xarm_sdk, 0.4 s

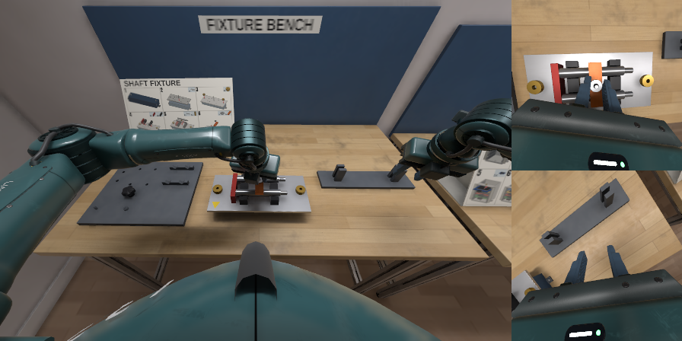R 431 -398 152, 37 -17 -91, -40 -92 1, 38. L 456 -10 109, 40 -11 -91, -26 -96 1, 21. Base. Head 0 46. Camera 110 0 492, 70 0 -72, 0 -100 0
right.set_servo_cartesian([431.2, -398.1, 152.5, 179.5, -24.2, -23.3])
right.set_gripper_position(296)
left.set_servo_cartesian([456.2, -10.2, 109.3, 179.7, -24.3, -15.1])
left.set_gripper_position(163)
base.move(0.0, 0.0, 0.0)
head.move(0.0, 45.7)

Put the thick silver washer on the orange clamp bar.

left.set_gripper_position(241)
head.move(0.1, 45.7)
